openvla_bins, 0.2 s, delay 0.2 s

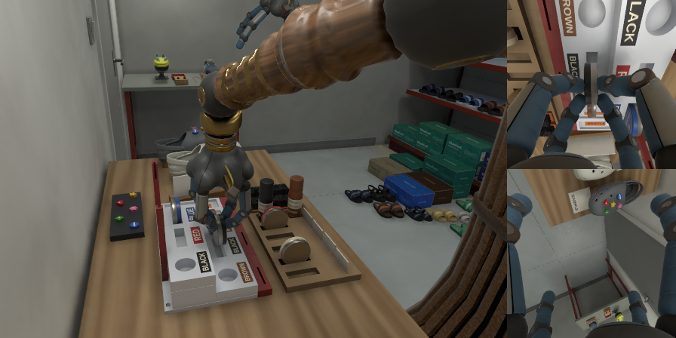R 30 -397 1190, -40 76 51, -67 -62 41, 195, tips 0 -110 179, 109 0 179, 0 109 179, -109 0 179. L -74 108 793, -7 85 52, -49 43 -76, 24, tips 0 22 177, 21 -4 176, 2 -21 176, -20 3 177. Camera 531, 3 -91 -40

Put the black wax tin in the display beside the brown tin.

128 128 128 128 128 128 255 128 128 128 128 128 128 128 128 128 128 128 128 128 128 128 128 128 128 11 128 128 128 128 128 128 128 128 128 128 128 128
